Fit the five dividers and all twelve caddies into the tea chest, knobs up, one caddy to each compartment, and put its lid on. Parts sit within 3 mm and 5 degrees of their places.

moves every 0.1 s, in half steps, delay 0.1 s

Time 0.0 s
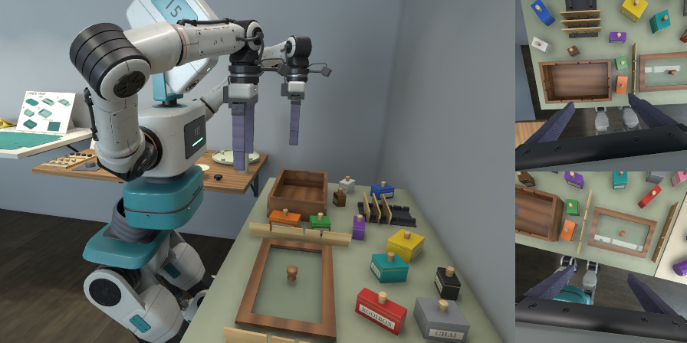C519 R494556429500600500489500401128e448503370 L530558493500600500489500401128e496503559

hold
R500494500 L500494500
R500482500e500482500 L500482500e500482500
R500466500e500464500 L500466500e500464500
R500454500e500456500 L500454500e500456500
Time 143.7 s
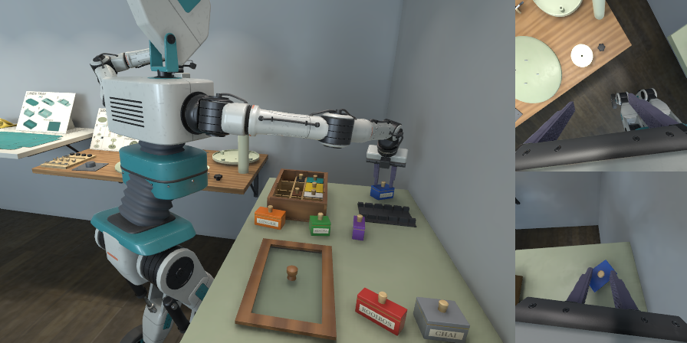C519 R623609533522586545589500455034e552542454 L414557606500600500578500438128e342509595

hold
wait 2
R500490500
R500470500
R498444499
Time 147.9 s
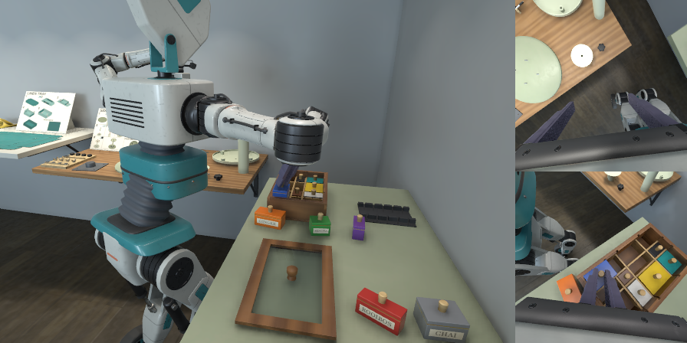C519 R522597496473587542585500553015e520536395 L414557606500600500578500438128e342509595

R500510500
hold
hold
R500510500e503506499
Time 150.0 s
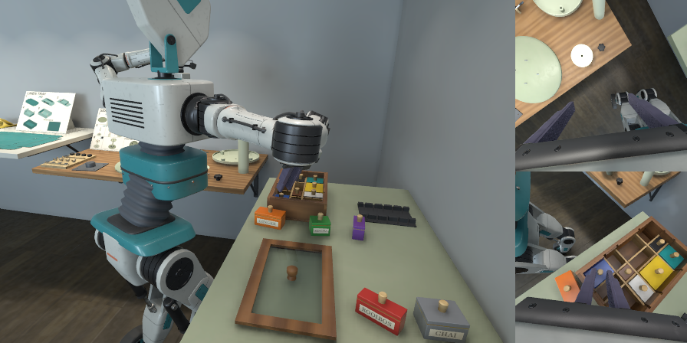C519 R524598493476588541586500550024e519536394 L414557606500600500578500438128e342509595

R557486433470536488500e487498491
R566498422461542488500e498498499
R571504416458546488500e507492504
R565506419459542491500e518490512
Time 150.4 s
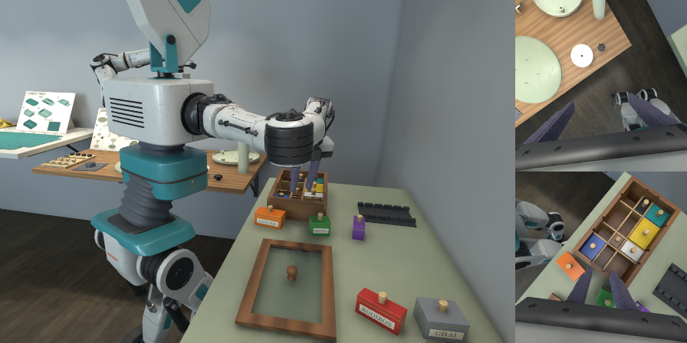C519 R537595478493597523597501524042e516535392 L414557606500600500578500438128e342509595

R555504430464536494500
R543504446474526497500
R530504462485516498500
R514502478
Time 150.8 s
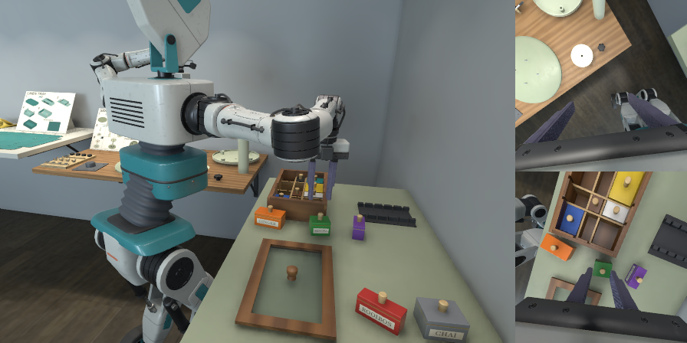C519 R548596464500600502600500500042e519533394 L414557606500600500578500438128e342509595

hold
R501500498498500499500
hold
R500504500
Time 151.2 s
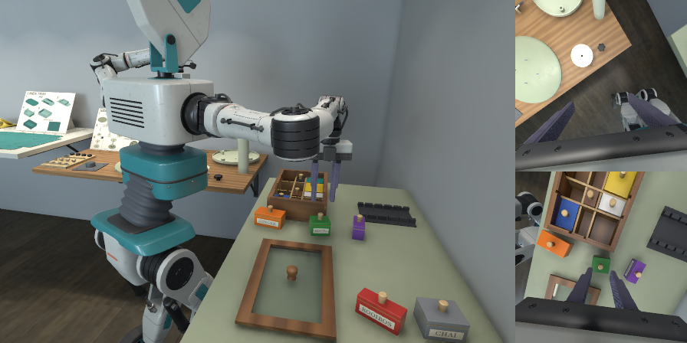C519 R550596462500600500600500498042e519533394 L414557606500600500578500438128e342509595

R499518502
R499536502
R499552502
R502556501
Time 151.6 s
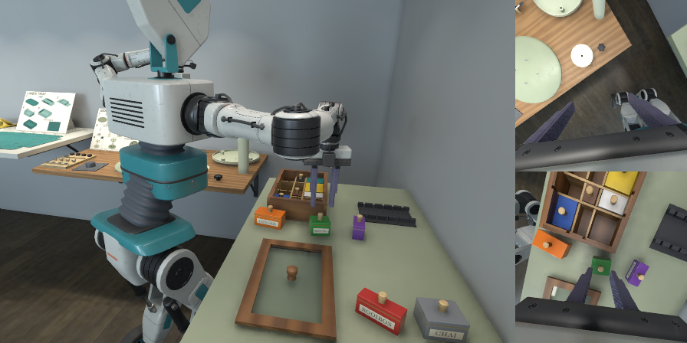C519 R550602463500600500600500499042e519533394 L414557606500600500578500438128e342509595

R502548501500500500500
R499534502
R499516502
R500504500
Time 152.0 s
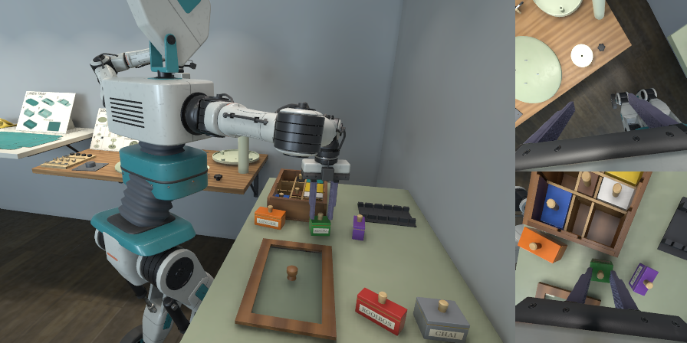C519 R549611463500600500600500499042e520532395 L414557606500600500578500438128e342509595

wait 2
R500500500500500500460
R500500500500500500460
R500500500500500500460
hold
R500500500500500500461
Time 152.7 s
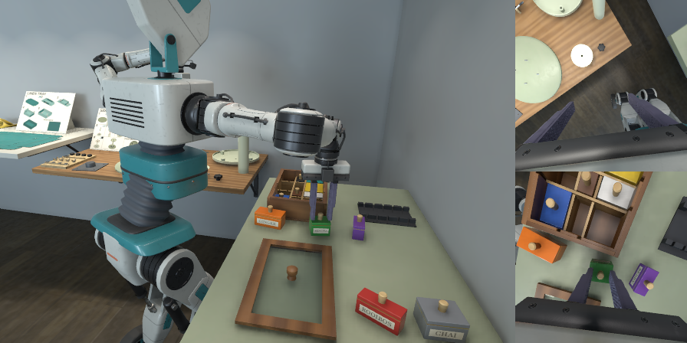C519 R550611463500600500600500499028e520532395 L414557606500600500578500438128e342509595

hold
hold
hold
R500490500
R500470500e496510495
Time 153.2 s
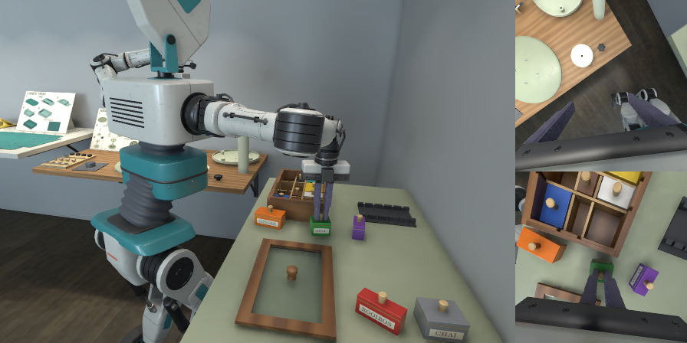C519 R550611463500600500600500499015e520532395 L414557606500600500578500438128e342509595

R499448502
R498428504
R496416516499492502500
R493414537499476502500
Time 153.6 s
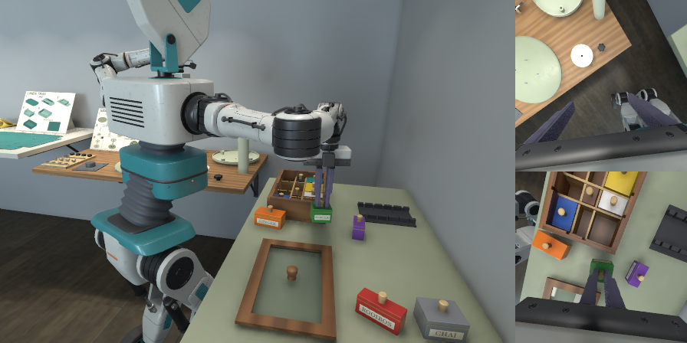C519 R549598463500600500600500499015e519533394 L414557606500600500578500438128e342508595

R490430563500462500500
R487452586500456500500
R483474600500452500500
R480490606500452500500
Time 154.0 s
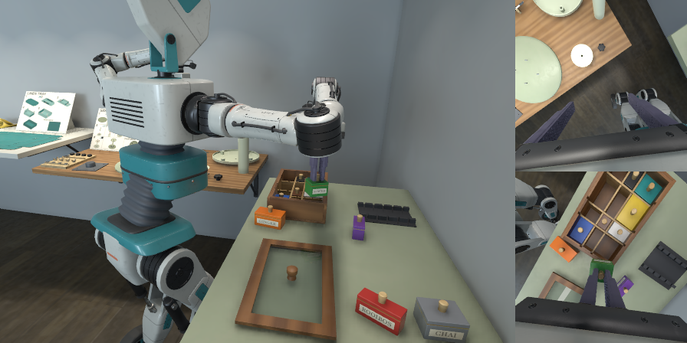C519 R547584479500600500596500528015e531534404 L414557606500600500578500438128e342508595

R479498607500452500500
R480500606502454501500
R480500606502454501500
R480498606503452499500e535498606 Le500502500
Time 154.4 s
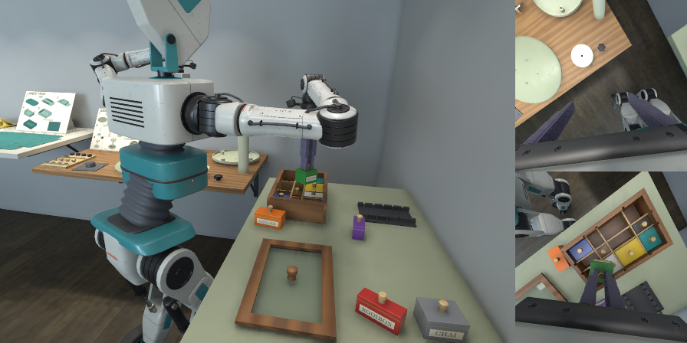C519 R542584502500600499580501560015e546535427 L414557606500600500578500438128e342508595

R480500606503452499500e525498603
R480500606503454499500e516500607
R481500604501454498500e508500605
R483502605503452499500e499498605
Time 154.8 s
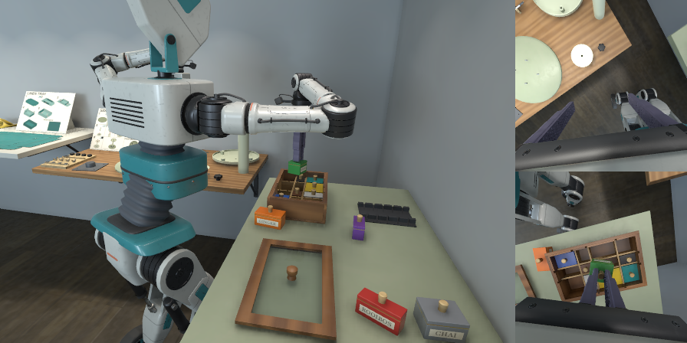C519 R538584526500600499553501585015e552535452 L414557606500600500578500438128e342509595

R483508598503456499500e494500590
R486518584503464499500e490504577
R490528559503476499500e491508550
R497534530502488501500
